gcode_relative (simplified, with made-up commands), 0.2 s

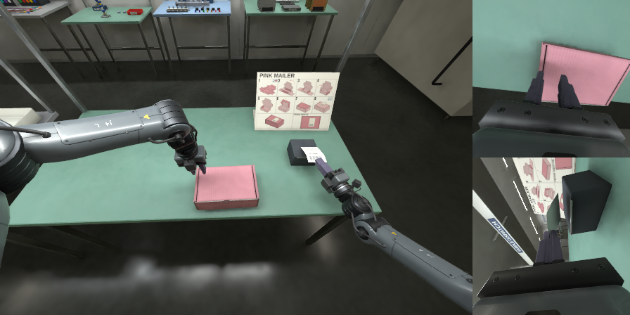R 715 -269 122, 88 48 0, 0 0 -100, 0. L 592 204 147, 11 -7 -99, 19 -98 9, 30. Base. Head 8 52. Camera 235 10 712, 61 8 -79, 14 -99 0

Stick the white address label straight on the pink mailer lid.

T1 G91 G1 X-15.9 Y19.9 Z10.5 A0.0 B0.0 C0.0 S0.3
